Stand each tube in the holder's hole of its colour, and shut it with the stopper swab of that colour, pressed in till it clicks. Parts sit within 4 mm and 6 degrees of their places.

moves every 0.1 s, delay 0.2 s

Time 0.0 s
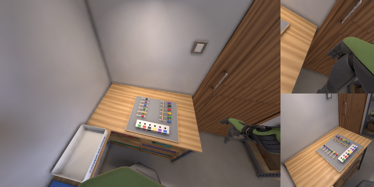C548 R619636299500600500539500592096t515488623i521606624m504606625r487607622e615524241 E523548

hold
Rm500498500
Ri498500500m500481499r500489501
Ri496500500m500456485r500458494
Ri495500500m502445462r502437467
Rm502460457r503450448
Ri498500500m502483469r502479458
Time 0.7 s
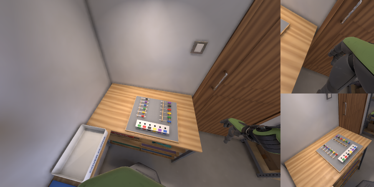C548 R619636299500600500539500592080t515488623i517606624m504560609r488562613e615524241 E523548

Rr501496480
Rm500499494r500499493
Rm500500496r500500495
Rr500501496 B500500502
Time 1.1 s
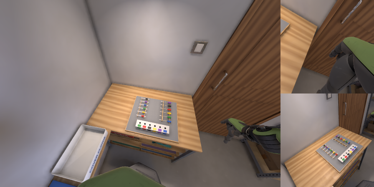C548 R619636299500600500539500592072t515488623i515605624m506543577r490539570e615524241 E523548

B500500507
B500500514
B500500522
R499500501 B500500529
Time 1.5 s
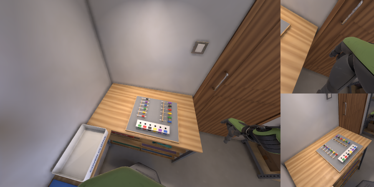C548 R619636299500600500539500592072t515488623i515605624m506544575r490540566e615524242 E523548

B500500536
R499500501 B500500542
B500500549
B500500555
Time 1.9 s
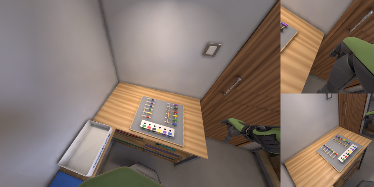C548 R618636299500600500539500592072t515488623i515605624m506544575r490540566e615524242 E523548

B500500560
R499499501 B501500565
B501500569
B500500573
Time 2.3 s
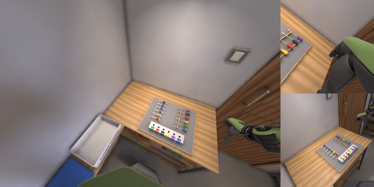C548 R618636299500600500540500592072t515488623i515605624m506544575r490540566e615524239 E523548

B500500577
B500500582
B500500583
R499500501 B500500585
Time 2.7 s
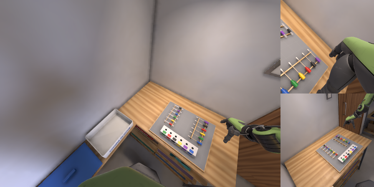C548 R618636299500600500539500592072t515488623i515606624m506544575r490540566e615524242 E523548

B501500587
B501500588
B500500588
B500500587
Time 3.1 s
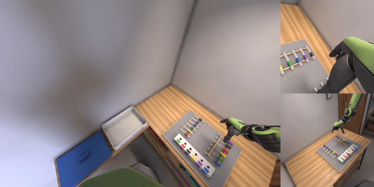C548 R618636299500600500539500592072t515488623i515606624m506544575r490540566e614524242 E523548

B500500587
B500500585
B500500583
B500500580
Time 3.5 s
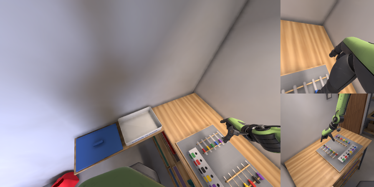C548 R618636299500600500539500592072t515488623i515606624m506544575r490540566e615524242 E523548

B500500576
B501500572
B501500568
B500500563
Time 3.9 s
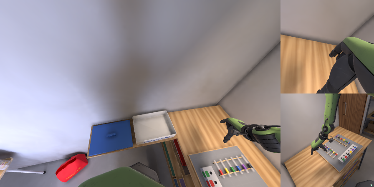C548 R618636299500600500539500592072t515488623i515606624m506544575r490540566e615524242 E523548

R501500500 B500500557
B500500551
B500500546
R500500499 B500500540
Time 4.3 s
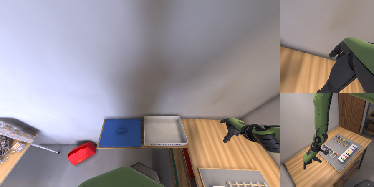C548 R619636299500600500540500592072t515488623i515606624m506544575r490540566e615524242 E523548

B500500533
B500500525
R500499499 B500500518
B500500511
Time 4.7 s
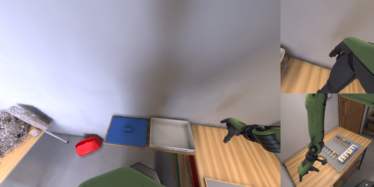C548 R619636299500600500540500592072t515488623i515606624m506544575r490540566e615524242 E523548

R500500499 B499500506
B490500512
R500500499 B474499526
B458498543
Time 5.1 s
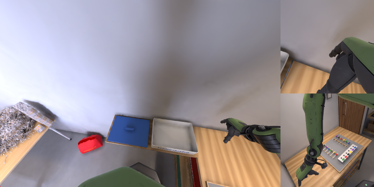C548 R618636299500600500540500592072t515488623i515606624m506544575r490540566e615524241 E523548

R496496497 B450498550
B452498548
B460499541
B476499526
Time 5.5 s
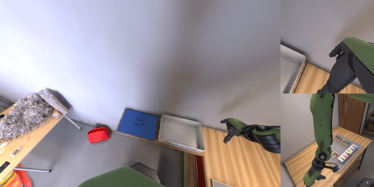C548 R619636299500600500539500592072t515488623i515606624m506544575r490540566e616524243 E523548

R504503503 B491500507
R503503502 B499500489
B498500475
B494500462
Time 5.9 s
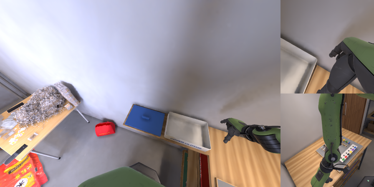C548 R619636299500600500540500592072t515488623i515606624m506544575r490540566e615524241 E523548

R500498496 B491500451
R500498496 B489500440
B488500432
R500500500 B487501426
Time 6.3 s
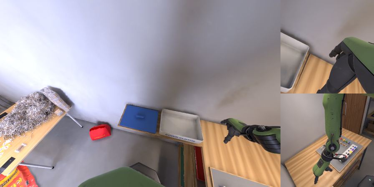C548 R619636299500600500540500592072t515488623i515606624m506544575r490540566e615524241 E523548

B487501422
B486501421
B486501422
B487501425
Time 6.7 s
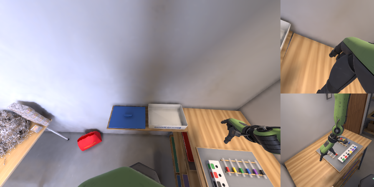C548 R619636298500600500539500592072t515488623i515606624m506544575r490540566e615524241 E523548

R499500500 B488501430
B489501439
B491500448
R499500501 B493500460
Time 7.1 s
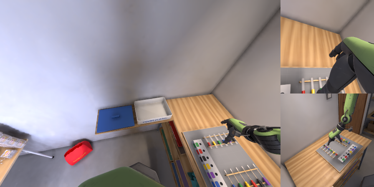C548 R619636298500600500539500592072t515488623i515606624m506544575r490540566e615524241 E523548

R499500502 B495500472
B497500486
R499500503
hold
